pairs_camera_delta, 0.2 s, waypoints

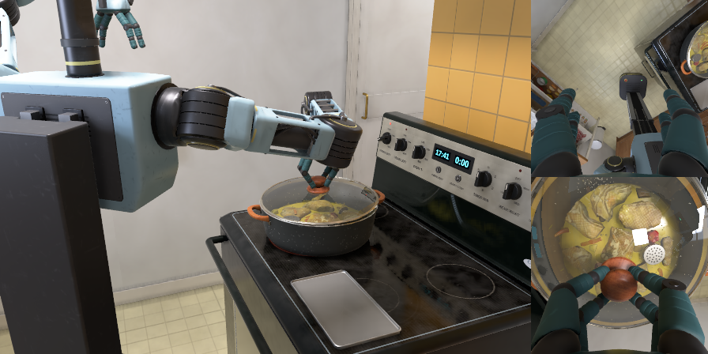R 148 11 1298, 4 93 37, -99 10 -14, 23, tips 20 -20 129, 19 19 130, -19 17 130, -19 -18 130. L -407 -368 1262, 2 94 34, 94 10 -32, 112, tips 19 66 131, 19 -66 131, -19 -66 131, -19 66 131. Base. Camera 1535, -2 -94 -34

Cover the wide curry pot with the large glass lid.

R: position x=-2 y=+0 z=-4 rotation rx=+0.0 ry=+0.1 rz=-0.1 grip=-14 thumb thumb_x=-1 thumb_y=+24 thumb_z=-10 index index_x=+1 index_y=-39 index_z=-25 middle middle_x=+0 middle_y=-33 middle_z=-20 ring ring_x=+1 ring_y=+35 ring_z=-22 | L: position x=-1 y=+0 z=-1 rotation rx=+0.1 ry=+0.0 rz=-0.1 | base forward=+0 left=+0 turn_left=+0.1
